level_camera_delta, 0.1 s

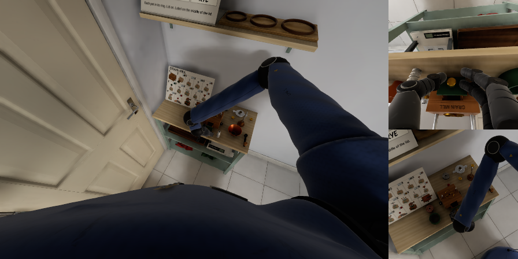R 93 895 527, 29 83 47, -85 -1 53, 30, tips 0 -27 176, 15 26 178, -15 25 177. Base. Camera 930, 0 86 52, 100 0 0

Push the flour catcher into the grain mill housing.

R509498522500500500501t500499500i500501500m500501500 B500500500
